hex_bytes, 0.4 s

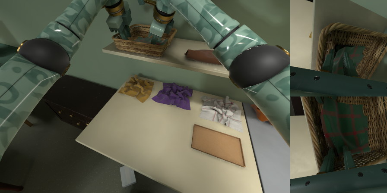R 39 188 521, -15 85 51, 33 -44 83, 22. L -84 188 571, 18 89 42, 34 -45 82, 22. Base. Head 6 46. Camera 1404, 0 72 70, 100 0 0

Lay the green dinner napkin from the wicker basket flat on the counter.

81782F79D805804804CC17FB82779981081380ACC8800800800800800
